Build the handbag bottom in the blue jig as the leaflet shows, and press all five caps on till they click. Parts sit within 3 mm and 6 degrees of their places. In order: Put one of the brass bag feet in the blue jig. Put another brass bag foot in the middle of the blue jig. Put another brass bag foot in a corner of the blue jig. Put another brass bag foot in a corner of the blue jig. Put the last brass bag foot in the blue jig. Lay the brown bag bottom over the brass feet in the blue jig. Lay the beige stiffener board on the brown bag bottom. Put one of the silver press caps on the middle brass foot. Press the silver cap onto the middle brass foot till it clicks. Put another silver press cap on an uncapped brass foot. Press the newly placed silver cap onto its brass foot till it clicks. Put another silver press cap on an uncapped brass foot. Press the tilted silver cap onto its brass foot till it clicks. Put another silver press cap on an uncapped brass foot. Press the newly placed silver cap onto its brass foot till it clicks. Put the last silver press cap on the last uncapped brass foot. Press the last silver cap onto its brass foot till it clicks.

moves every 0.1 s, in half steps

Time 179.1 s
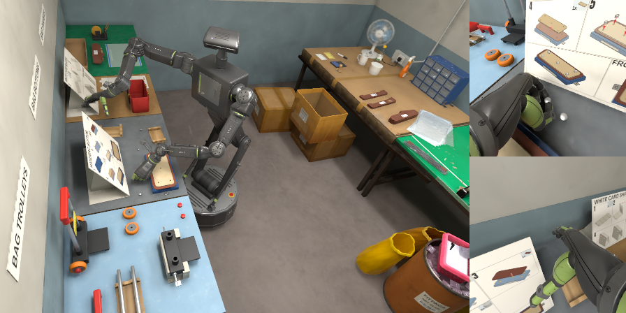C544 R348769585478581446408501538096t515469612i521625612m504625613r488625609l471621588e389714676 L410826530455587518534499594003t518467606i518441608m506456565r491460559l479460553e519779546

L529432511500486500500e519496483
L554438522500480500500r499499499e534506485
L580454532500476500500t500497498i501505497r500498499l500500499e551520496
L597470541500474500500t500496498i501506497e559528504
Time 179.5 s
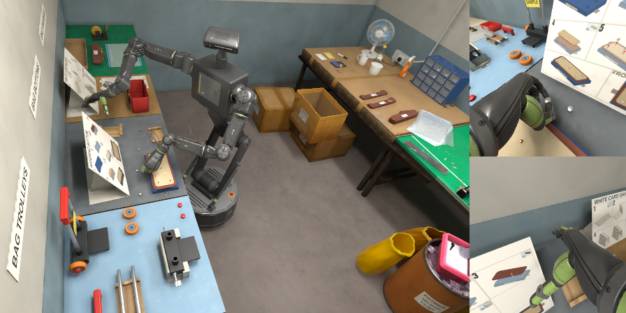C544 R348769585478581446408501538096t515469612i521625612m504625613r488625609l471621588e389714676 L424814535452587510519499598003t518467606i518441608m506455564r490458557l478459552e527781543

L601474542500474500500m500500499l500499499e560526507
L598482539501476499500t500495497i501507496r500499499
L588496535501476499500t501494497i502508496
L564512526500482497500
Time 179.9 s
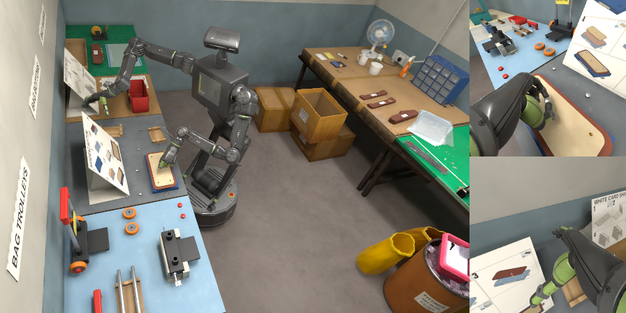C544 R348769585478581446408501538096t515469612i521625612m504625613r488625609l471621588e389714676 L443812542451587502501498600003t518467606i519441608m506455563r490457556l478458551e540787546

L533528515
L513528504500498500500t500495498i501507496
L506514500500498500500t499498499i500504498
L503502500
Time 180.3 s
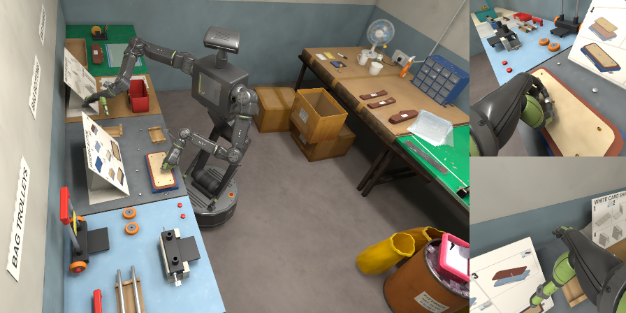C544 R348769585478581446408501538096t515469612i521625612m504625613r488625609l471621588e389714676 L446816542452588500498499600003t518467606i519441608m506455563r490457556l478458551e543789548

Lm500500501r500501501l501501501
Lt500499499
Lm500500502
hold
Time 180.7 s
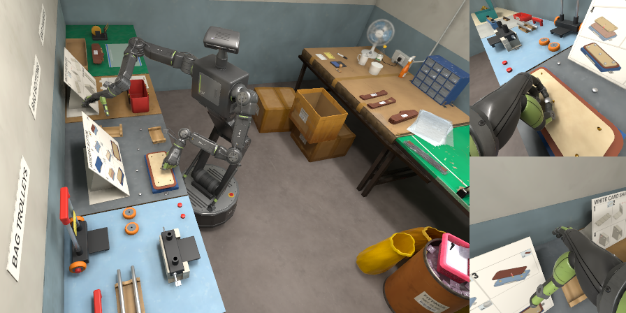C544 R348769585478581446408501538096t515469612i521625612m504625613r488625609l471621588e389714676 L446817543452588500498499600003t518467606i519441608m506455565r490458557l479459552e543789549

hold
L490504499
L480508498e480496498
L486506497
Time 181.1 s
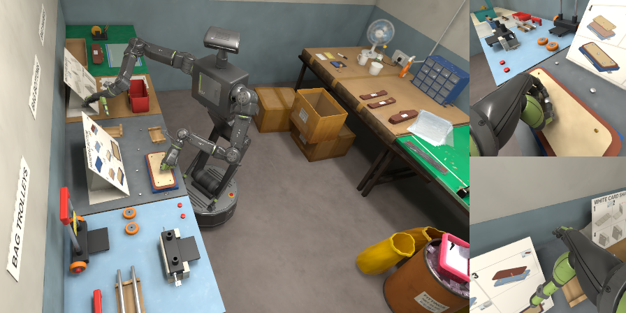C544 R348769585478581446408501538096t515469612i521625612m504625613r488625609l471621588e389714676 L443818542452588500498499600003t518467606i519441608m506455565r490458557l479459552e541789549

L496500499
L501498501500500503500
hold
hold
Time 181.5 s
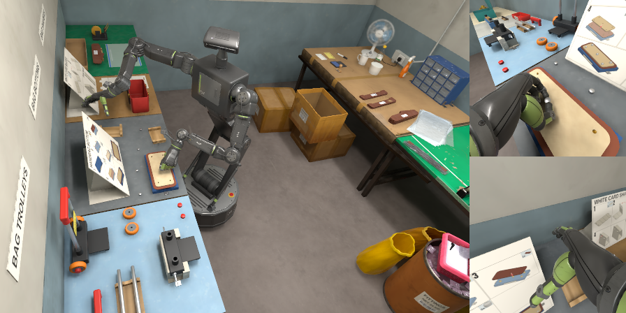C544 R348769585478581446408501538096t515469612i521625612m504625613r488625609l471621588e389714676 L443818542451587500498499600003t518467606i519441608m506455565r490458557l479459552e540788549

hold
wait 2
L503498497
L503500497
L503504500
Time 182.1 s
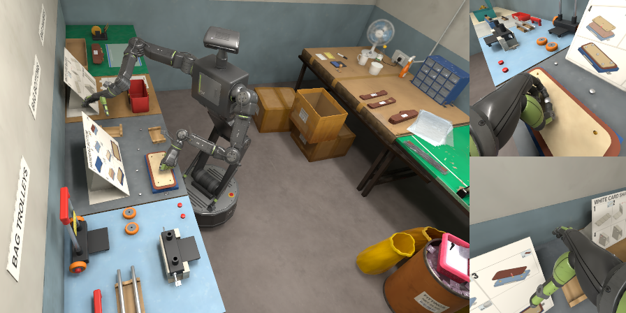C544 R348769585478581446408501538096t515469612i521625612m504625613r488625609l471621588e389714676 L442818542451587500498499600003t518467606i519441608m506455565r490458557l479459552e540788548

L504506501
L503506500
hold
L501500501
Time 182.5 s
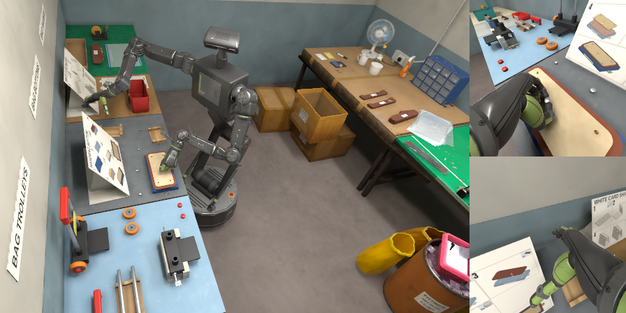C544 R348769585478581446408501538096t515469612i521625612m504625613r488625609l471621588e389714676 L443820542451587500498499600003t518467606i519441608m506455565r490458557l479459552e541789549

hold
hold
Li501505497
Lt500498499m500500499
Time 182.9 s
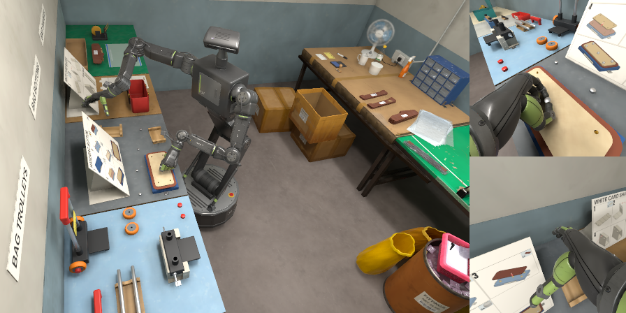C544 R348769585478581446408501538096t515469612i521625612m504625613r488625609l471621588e389714676 L443820542451587500498499600003t518467606i519441608m506455565r490458557l479459552e541789549

Lt500497499i501506497r500499499l500500499
Lt499499500i500504498
Li500503499l500499500
Lt500499500i500501500r500501500l500500501
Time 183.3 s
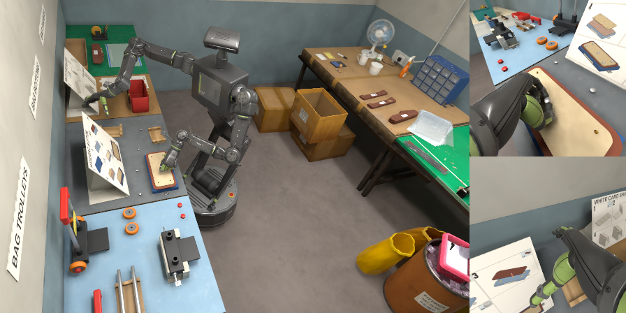C544 R348769585478581446408501538096t515469612i521625612m504625613r488625609l471621588e389714676 L442820542451587500498499600004t518467606i518441608m506455564r490457557l478458552e541789549

Lt500501500i500499500r500501501
L503500500t500504501i500497500
Lt500505500i500496499
hold
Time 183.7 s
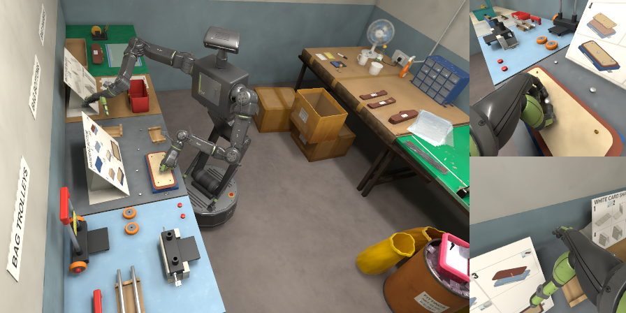C544 R348769585478581446408501538096t515469612i521625612m504625613r488625609l471621588e389714676 L443820542451587500498499600009t518471607i518438607m506455564r490458558l478459552e541789549

Lt500501499i500497500m500500502r500500502l501500501
Lm500501505l500500502
Lm500501507r500503504l501503503
Li499499500m500501507r500503504l501502503
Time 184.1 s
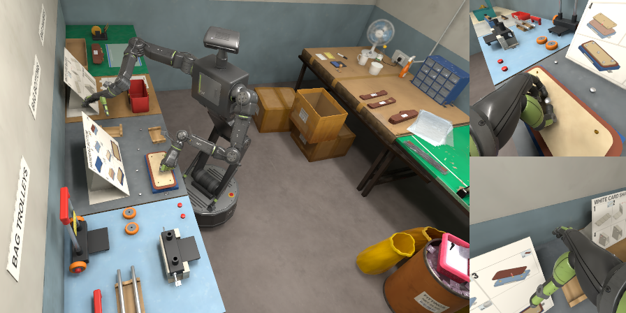C544 R348769585478581446408501538096t515469612i521625612m504625613r488625609l471621588e389714676 L443820542451587500498499600010t518471606i518436608m506456570r490460561l479461555e541789549

Lm500500505r500502504l500501502
Ll500500502
Lr500500502
L503494500t499500500m500500501l501500502
L503490500r500500502
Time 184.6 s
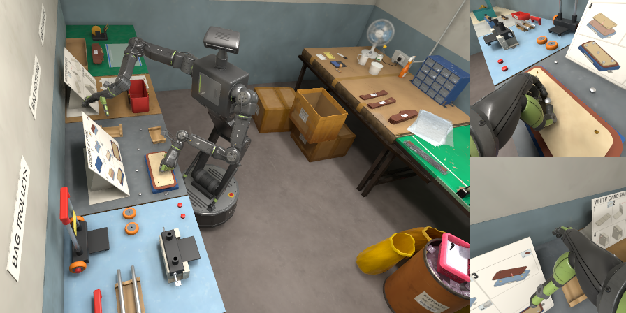C544 R348769585478581446408501538096t515469612i521625612m504625613r488625609l471621588e389714676 L443820542451587500498499600011t518471606i517435608m506456574r490461564l479461558e541789549

L503488500r500499501l500500502
L501488501r500499501
Ll500500501
L501494501
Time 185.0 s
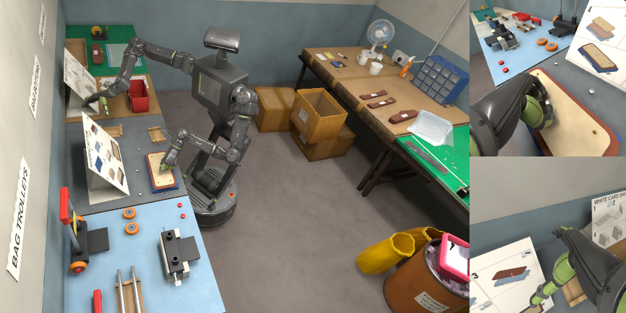C544 R348769585478581446408501538096t515469612i521625612m504625613r488625609l471621588e389714676 L443818542451587500498499600011t517471606i517435608m506457574r490460566l479461559e540789549

L503496500
hold
hold
L503498497t500495500i500505500
L501498496
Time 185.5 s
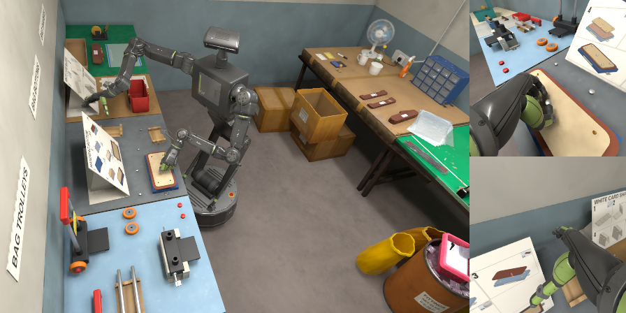C544 R348769585478581446408501538096t515469612i521625612m504625613r488625609l471621588e389714676 L443817542451587500498499600009t517471606i518435608m506457574r490460566l479461559e540788548

L501496496
L503496497i500505500
L503496497t500499500i500505500
Lt500503500i500505500
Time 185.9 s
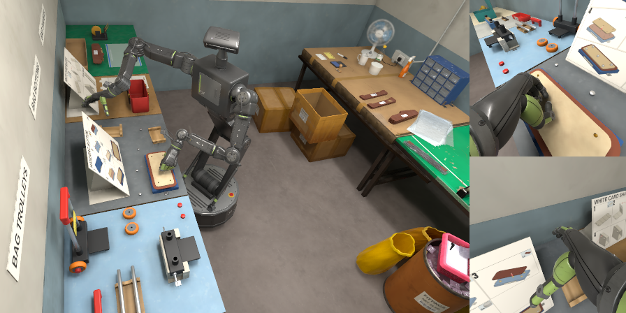C544 R348769585478581446408501538096t515469612i521625612m504625613r488625609l471621588e389714676 L442817541451587500498499600002t517466606i518442608m506457574r490460566l479461559e540788548

Lt500504500i500505500
L503500500i500505500
L503502500t500501500i500503499
L504504501t501496499
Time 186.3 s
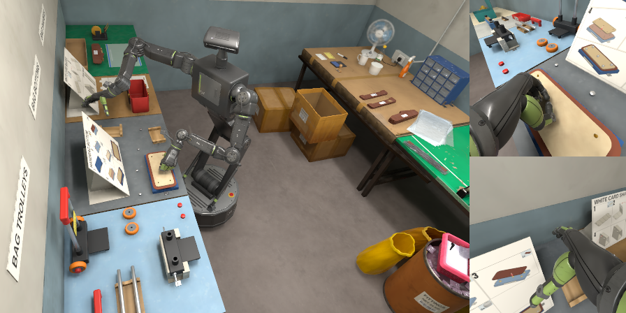C544 R348769585478581446408501538096t515469612i521625612m504625613r488625609l471621588e389714676 L442817541451587500498499600003t517470606i519447608m506457574r490460566l479461559e540788548

L504508501t500496500i500502499
L503510500t500495500i500502500
L503510500t500496501
L504516499t499496501
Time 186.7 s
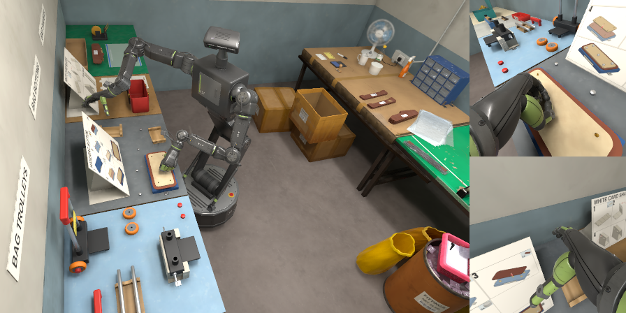C544 R348769585478581446408501538096t515469612i521625612m504625613r488625609l471621588e389714676 L442819541450587500498499600000t518464605i519449607m506457574r490460566l479461559e541789549

L504520499t499497502
L506524500t499498502
L506528500
L507530501501500496500t498498502
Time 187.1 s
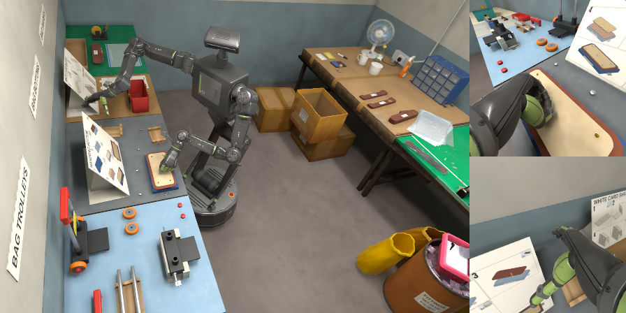C544 R348769586478581446408501538096t515469612i521625612m504625613r488625609l471621588e389714675 L442819541449586500499499600000t520460605i519449606m506457574r490460566l479461559e541789549

L507530501
L507532501
hold
hold
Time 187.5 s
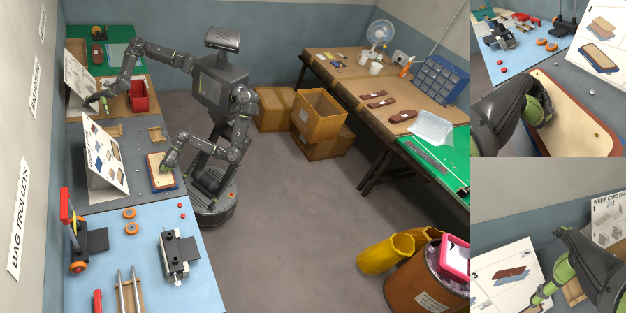C544 R348769586478581446408501538096t515469612i521625612m504625613r488625609l471621588e389714675 L442819541450586500499499600000t520460604i519448606m506457574r490460566l479461559e541789549

Lt498503502i500499502
L507530498t498500500i500501500m500500499r500500499l500500499
L506522500t499497499i501504499m500500497r500500497l500500497
L506510500t499495499i501505499l501500497e499498496
L504502501m500500497r500500497
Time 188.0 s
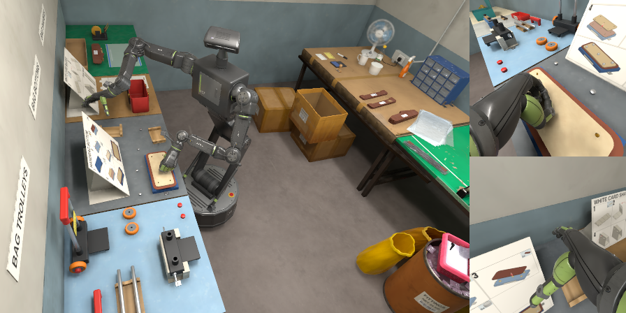C544 R348769585478581446408501538096t515469612i521625612m504625613r488625609l471621588e389714675 L442819541451587501499499600000t520461604i520449605m506456572r491460563l479461557e541789548

L504496501m500500497r500500497l501499497
L504496501t498494498i500505498m500500497
Lt499493497m500500497r500500497
Lt499493497i500506497m500500497r499500497l500500498
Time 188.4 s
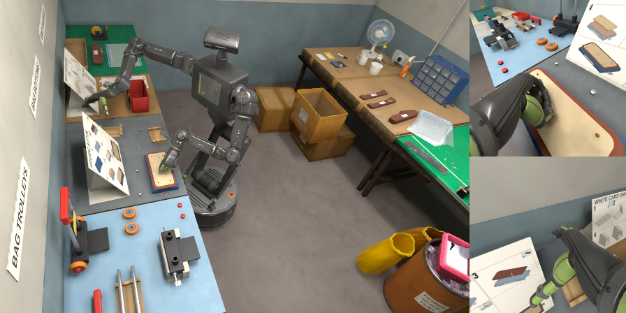C544 R348769585478581446408501538096t515469612i521625612m504625613r488625609l471621588e389714676 L442819541451587501499499600000t519460605i520449607m506456568r491460560l479460554e540788548

Lm500500497l500500498
Lm500500497r500499498
Lm500500497r500499498l500499498
L503498500r500499499
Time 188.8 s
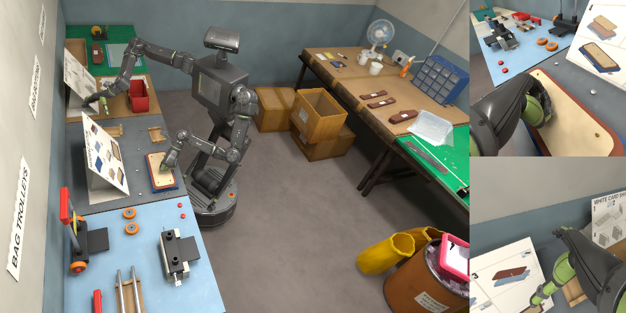C544 R348769585478581446408501538096t515469612i521625612m504625613r488625609l471621588e389714676 L443819541451587500499499600000t519460606i519449607m506456565r490460558l479460552e540788548

Lt500495498i501503498m500499500r500500501l500499500
L503496500t499504501i499494500m500500505r500501503l501502502
Lt499511501i498486501m500500509r500501505l500501505
Lt499513502i498485501m500501509l500501504
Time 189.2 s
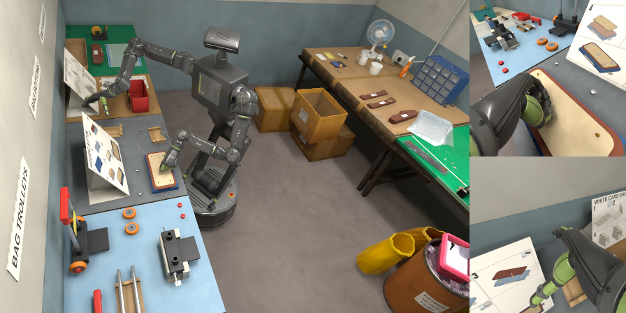C544 R348769585478581446408501538096t515469612i521625612m504625613r488625609l471621588e389714676 L443819541451587500499499600000t518463606i519444607m507456568r490460560l479461554e541788548

Lm500502504l500500503
Lt499506500m500500502r500500502l500500502
L501500501t500501499m500499501r500500502
L501504501r500500502l500500502
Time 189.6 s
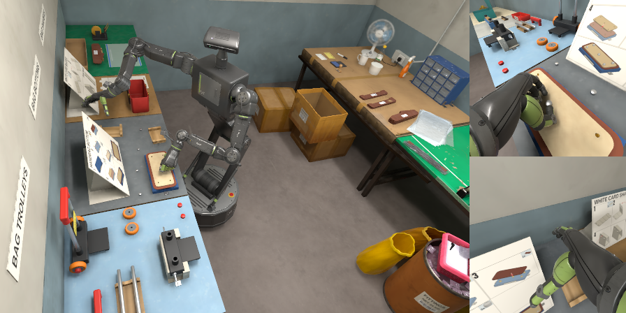C544 R348769585478581446408501538096t515469612i521625612m504625613r488625609l471621588e389714676 L443819541451587500499499600013t517473607i518433608m507457573r490460563l478461557e540788548

L501506501t500499500i500501500r500500502
L500506503t500499500l500500502
L500506503r500500502
L501504501r500499501l501500501
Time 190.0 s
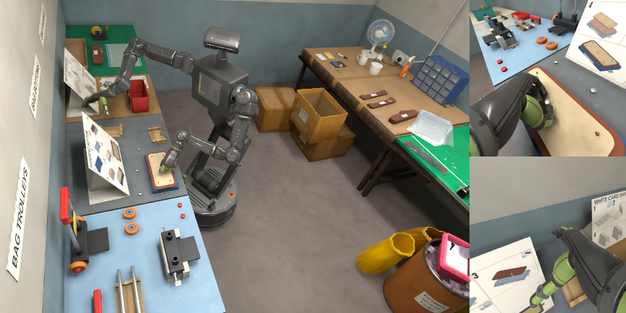C544 R348769585478581446408501538096t515469612i521625612m504625613r488625609l471621588e389714676 L442820541451587501499499600012t517472606i518434608m507456574r490460565l478461559e540789549

hold
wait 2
L504498501t500496500i500505500
L504496504
Lt500496500i500505500
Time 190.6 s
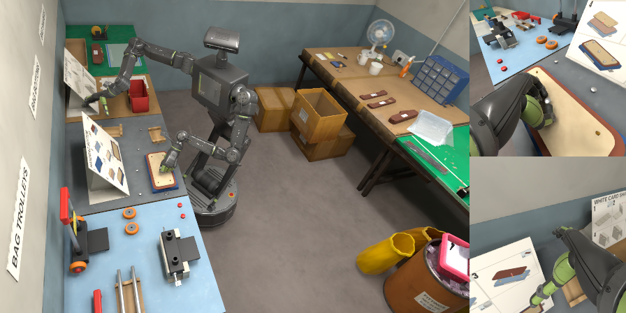C544 R348769585478581446408501538096t515469612i521625612m504625613r488625609l471621588e389714676 L442821542451587500498499600007t517469606i518438608m507456574r490460566l479461560e541789549

L501498501i501505500
Lt500498500i501505500
Lt500501500i500501500
Lt500500499i500502498
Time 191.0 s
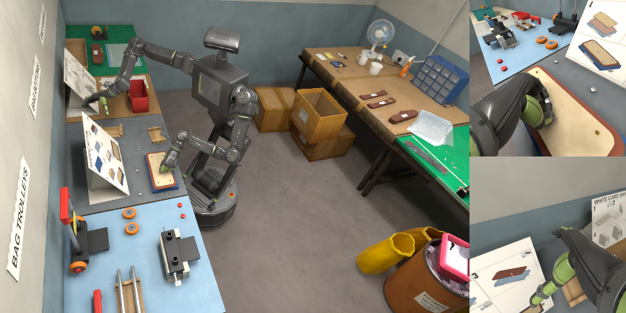C544 R348769585478581446408501538096t515469612i521625612m504625613r488625609l471621588e389714676 L442821542451587500498499600004t517468607i518441609m507456574r490460566l479461560e541789549

Lt501497498i501504497m500500497r500500497l500500497
L501496501t501495497i501506496
L501492501i501505498m500500497
L503490500t500495498i501507498m500500497r500500497l501500498
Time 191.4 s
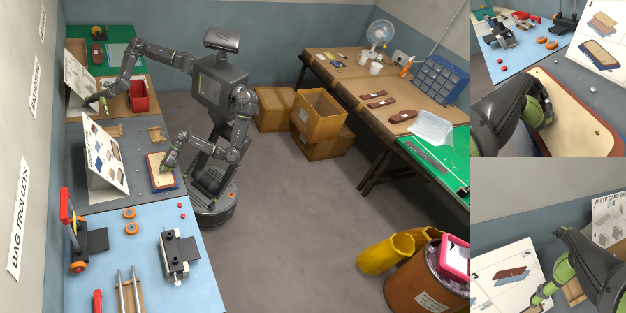C544 R348769585478581446408501538096t515469612i521625612m504625613r488625609l471621588e389714676 L442820542452587501499499600003t518467606i518441608m507456571r491460563l479461557e540789549

L503488500m500500497l501499498
Lt500494498i501507497m500500497r500500497l500500498
Lm500500497r499500497l500500498
L503496500
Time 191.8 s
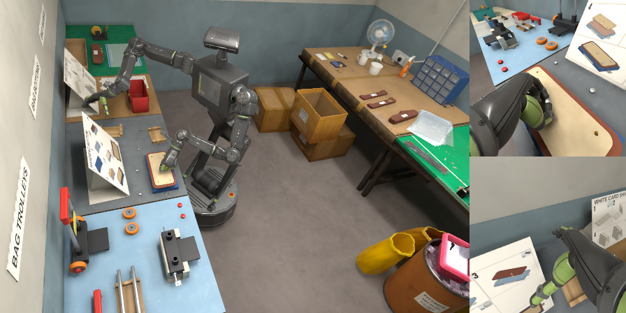C544 R348769585478581446408501538096t515469612i521625612m504625613r488625609l471621588e389714676 L442819542451587501499499600003t517467607i518442609m507456568r490460560l479460555e540789549

Lt501494497m500500497r500499497l500499498
hold
Lm500500497r500499498l500499498
hold
hold
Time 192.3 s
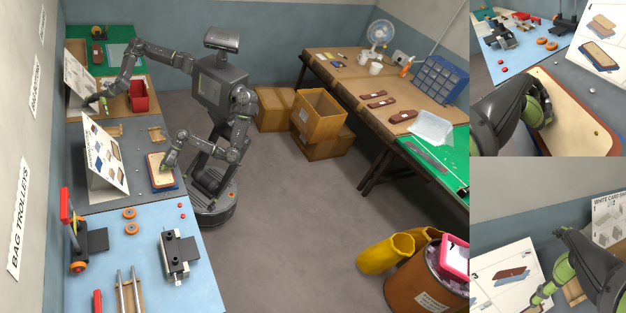C544 R348769585478581446408501538096t515469612i521625612m504625613r488625609l471621588e389714676 L442819542451587500499499600003t517467607i518442609m507456563r490459557l478459552e540789549

L503500500m500499499r500499499l500499499
L503504500
L503506500
Lr499498499
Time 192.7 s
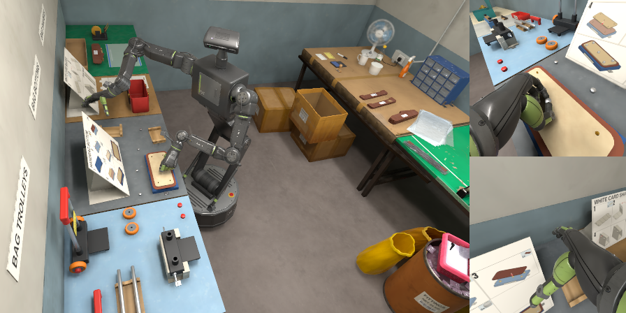C544 R348769585478581446408501538096t515469612i521625612m504625613r488625609l471621588e389714676 L442820542451587500499499600003t518467606i518442609m507455563r490458556l478458551e541789549

hold
L501500501
hold
hold
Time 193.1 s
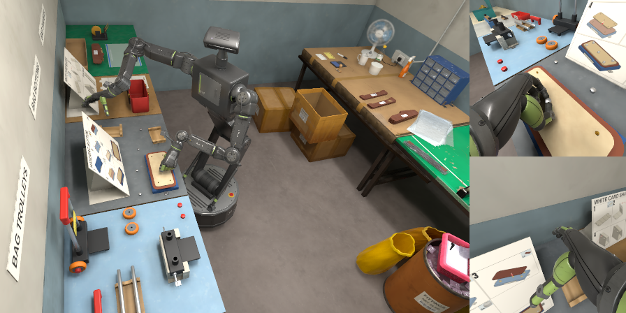C544 R348769585478581446408501538096t515469612i521625612m504625613r488625609l471621588e389714676 L442820542451587500498499600003t518467606i518442609m507455563r490457555l478458551e540789549

hold
Lt501497499i501504498
Lt500500501i500501500
Lt500502500i500498500
Lt500505501i500496500
Lt499508499i499491499m500501503r500501502l500501501
Li499491499m500501507r501504504l501502505
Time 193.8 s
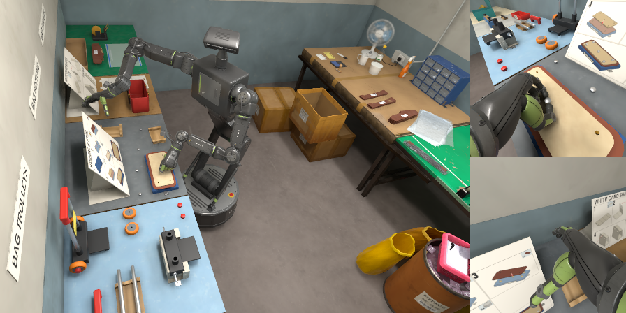C544 R348769585478581446408501538096t515469612i521625612m504625613r488625609l471621588e389714676 L442820542451587501499499600010t518471607i518437609m507455563r490457556l478458551e540789549

L503498500t500502499i499495499m500502507r500501505l500501503
Lt500499500m500501507r500501503l501502505
Li500501500m500500505r500500506l501501504
Ll501501504
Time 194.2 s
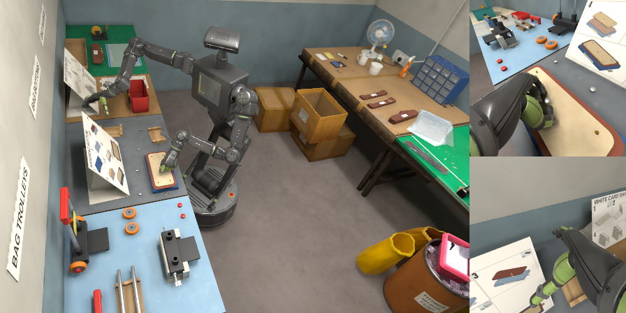C544 R348769585478581446408501538096t515469612i521625612m504625613r488625609l471621588e389714676 L442820542451587500499499600014t517474606i517432608m507457572r490459561l479461557e540789549

Lr500501505l500500502
L503496500m499500501r500500502l500500502
L506486500
L508468500
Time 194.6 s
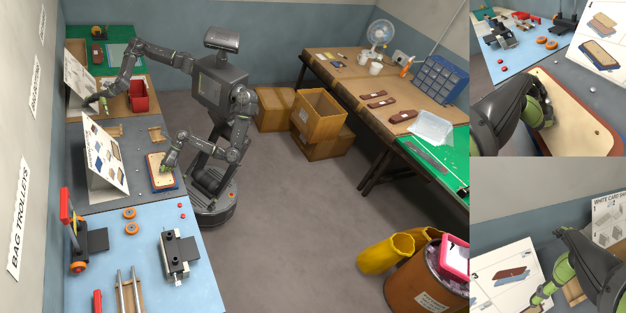C544 R348769585478581446408501538096t515469612i521625612m504625613r488625609l471621588e389714676 L443819542451587500499499600013t517473606i517433608m506457574r490460566l479461559e541789549

L499460499500506500500
L482464496500516500500e488480475
L460474492500524500500
L442486488501530501500
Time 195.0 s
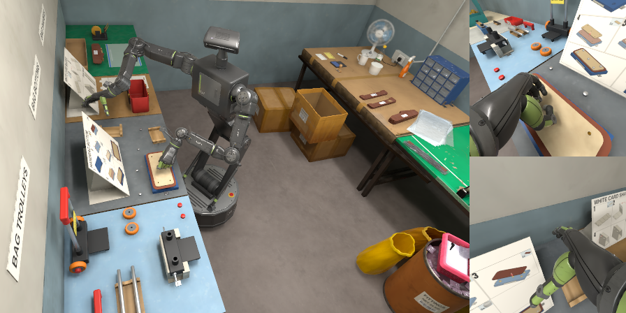C544 R348769585478581446408501538096t515469612i521625612m504625613r488625609l471621588e389714676 L438813541452587505509499600013t517473606i517433608m506457574r490460566l479461560e538786545

L429498487501534501500
L422506489500536503500
L429512490499532501500
L445518494499526501500
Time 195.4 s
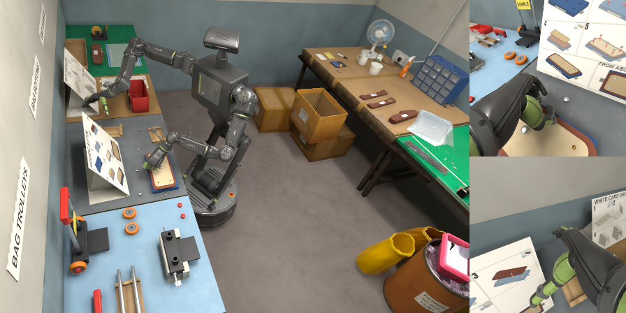C544 R348769585478581446408501538096t515469612i521625612m504625613r488625609l471621588e389714676 L422814539454587517534499594013t517473606i517433608m506457574r490460566l479461560e529781542

L465526499501518501500
L480530503e483496503
L492524503
L499510501499500501500
